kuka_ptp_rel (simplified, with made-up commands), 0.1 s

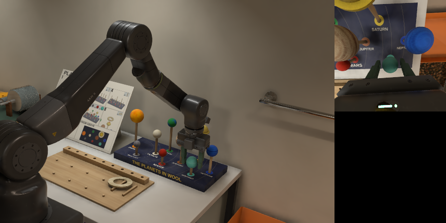R joints 10 64 60 1 51 -12, 697 -173 78, 9 0 -100, 3 -100 0, 56. Torso joints 534. Base. Camera -483 -713 731, 82 46 -34, 51 -86 7

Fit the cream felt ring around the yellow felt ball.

PTP_REL {A1 0.00, A2 -0.65, A3 0.03, A4 -0.01, A5 0.61, A6 0.02}
